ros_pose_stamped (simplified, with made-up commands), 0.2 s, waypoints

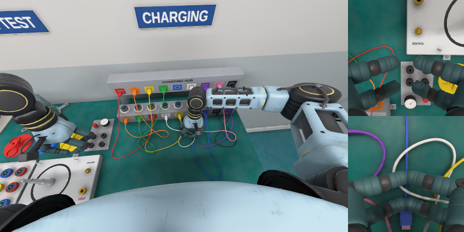R 346 -114 789, -24 3 -97, 1 100 3, 0, tips 19 -4 110, 19 6 111, -19 6 109, -19 -6 109. L 268 303 945, -20 0 -98, 0 100 0, 14, tips 19 15 109, 19 -15 109, -19 -15 109, -19 15 109. Base. Head -6 57. Camera 122 -6 1331, 53 -5 -84, -10 -100 0
right_pose: {position: {x: 0.3459, y: -0.1139, z: 0.7893}, orientation: {x: -0.003, y: -0.992, z: -0.014, w: 0.123}}
right_gripper: {position: 0.0000}
right_thumb: {thumb_x: 0.0186, thumb_y: -0.0045, thumb_z: 0.1101}
right_index: {index_x: 0.0186, index_y: 0.0063, index_z: 0.1107}
right_middle: {middle_x: -0.0186, middle_y: 0.0057, middle_z: 0.1086}
right_ring: {ring_x: -0.0186, ring_y: -0.0061, ring_z: 0.1087}
left_pose: {position: {x: 0.2685, y: 0.3026, z: 0.9447}, orientation: {x: 0.000, y: -0.995, z: 0.001, w: 0.101}}
left_gripper: {position: 0.0140}
left_thumb: {thumb_x: 0.0186, thumb_y: 0.0153, thumb_z: 0.1092}
left_index: {index_x: 0.0186, index_y: -0.0149, index_z: 0.1087}
left_middle: {middle_x: -0.0186, middle_y: -0.0151, middle_z: 0.1091}
left_ring: {ring_x: -0.0186, ring_y: 0.0152, ring_z: 0.1090}
base: {forward: 0.0000, left: 0.0000, turn_left: 0.000}
head: {pan: -0.099, tilt: 1.001}

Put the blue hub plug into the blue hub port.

right_pose: {position: {x: 0.3447, y: -0.1143, z: 0.8169}, orientation: {x: -0.004, y: -0.992, z: -0.005, w: 0.124}}
right_thumb: {thumb_x: 0.0186, thumb_y: 0.0014, thumb_z: 0.1053}
right_index: {index_x: 0.0186, index_y: -0.0026, index_z: 0.1038}
right_middle: {middle_x: -0.0186, middle_y: -0.0013, middle_z: 0.1037}
right_ring: {ring_x: -0.0186, ring_y: 0.0009, ring_z: 0.1037}
left_pose: {position: {x: 0.2683, y: 0.3028, z: 0.9447}, orientation: {x: 0.000, y: -0.995, z: 0.001, w: 0.101}}
left_gripper: {position: 0.0138}
left_index: {index_x: 0.0186, index_y: -0.0150, index_z: 0.1086}
left_middle: {middle_x: -0.0186, middle_y: -0.0150, middle_z: 0.1092}
left_ring: {ring_x: -0.0186, ring_y: 0.0151, ring_z: 0.1091}
